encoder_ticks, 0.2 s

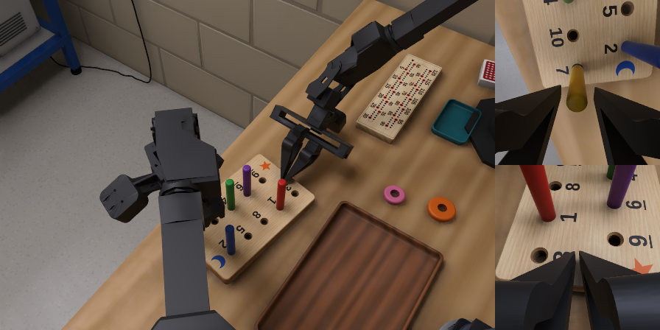R joints 34 21 115 75 37 64, 376 -116 30, 4 72 -69, 100 -3 3, 3. L joints 47 44 47 0 90 117, 435 67 101, 0 0 -100, -94 34 0, 25. Camera 132 341 771, 34 -48 -81, -82 -58 -1
2433,2286,3360,2899,2466,2781,3,2583,2543,2578,2048,3068,3381,25

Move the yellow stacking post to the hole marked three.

2433,2286,3360,2899,2466,2781,3,2583,2549,2569,2049,3073,3105,25
